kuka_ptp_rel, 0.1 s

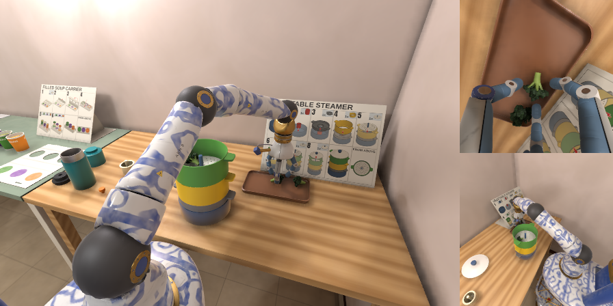R joints -1 58 -43 66 38 71 -38, 611 -201 36, -1 1 -100, 100 -3 -1, 52, tips 0 -34 147, 29 17 146, -30 18 146. Torso joints 437. Base. Camera -88 -261 540, 81 29 -51, 32 -95 -3

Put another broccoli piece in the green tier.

PTP_REL {A1 0.02, A2 0.06, A3 0.05, A4 0.02, A5 0.01, A6 -0.08, A7 -0.02}
GRIP(30.8)
SET_thumb({thumb_x 0.0, thumb_y 2.8, thumb_z 0.0})
SET_index({index_x -1.2, index_y -1.4, index_z -0.4})
SET_middle({middle_x 1.7, middle_y -1.0, middle_z 0.0})
